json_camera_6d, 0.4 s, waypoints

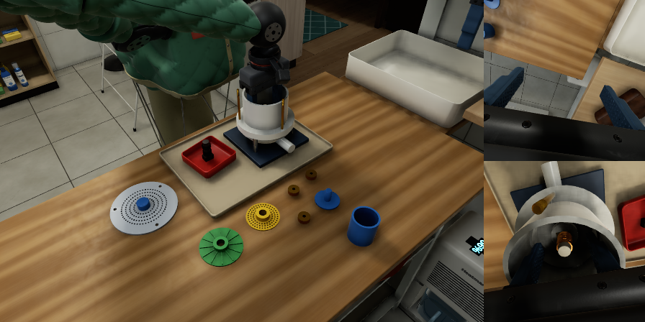R 57 -126 865, 5 72 69, -80 45 -40, 61. L 422 -231 626, 5 72 69, 74 -49 46, 110. Camera 604, -5 -73 -69
{"right": {"position": [0.057, -0.126, 0.865], "rotation": [0.598, 0.529, -0.602, -0.800, 0.445, -0.403], "gripper": 0.061}, "left": {"position": [0.422, -0.231, 0.626], "rotation": [-0.665, -0.490, 0.563, 0.745, -0.486, 0.457], "gripper": 0.110}}

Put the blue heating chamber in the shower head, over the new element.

{"right": {"position": [0.056, -0.196, 0.788], "rotation": [0.598, 0.529, -0.602, -0.800, 0.445, -0.403], "gripper": 0.062}, "left": {"position": [0.421, -0.232, 0.626], "rotation": [-0.665, -0.491, 0.563, 0.745, -0.486, 0.457], "gripper": 0.110}}
